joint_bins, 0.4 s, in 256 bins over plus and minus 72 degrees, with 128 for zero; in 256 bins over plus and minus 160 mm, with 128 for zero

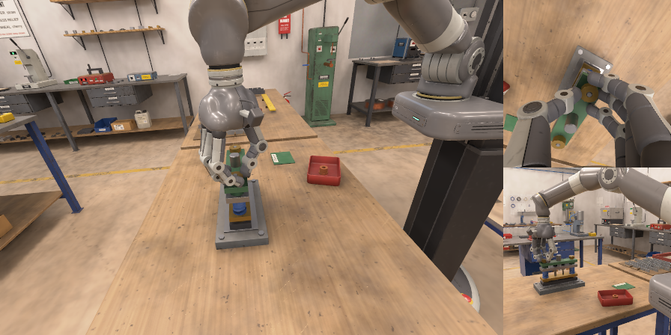R joints -31 54 2 52 -27 88 -26, 672 385 1020, 0 0 -100, 84 55 0, 24, tips 0 -21 174, 30 9 174, 0 26 179, -30 10 174. Torso joints 783. Camera 591 803 1261, 10 -87 -48, -99 -8 -7

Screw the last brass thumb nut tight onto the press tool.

122 128 114 128 141 128 202 15 128 128 128 128 128 128 128 127 127 128 126 128 128
